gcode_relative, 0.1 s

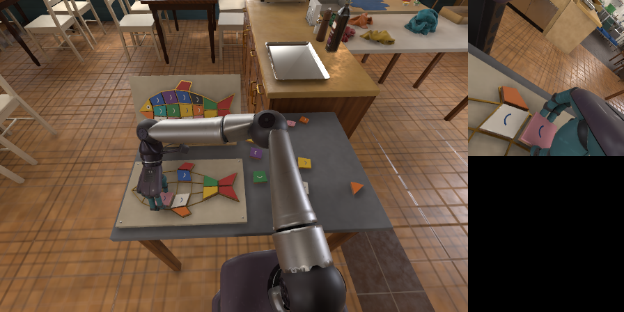R 361 378 49, 1 0 -100, -99 12 -1, 44, tips 15 17 124, 24 76 125, 7 76 125, -10 42 56, -22 42 51. Base. Head -3 52. Camera 18 152 704, 62 -3 -79, -5 -100 0

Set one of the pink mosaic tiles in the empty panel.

G91 G1 X-0.2 Y0.0 Z-3.7 A0.0 B0.0 C0.0 S29.1
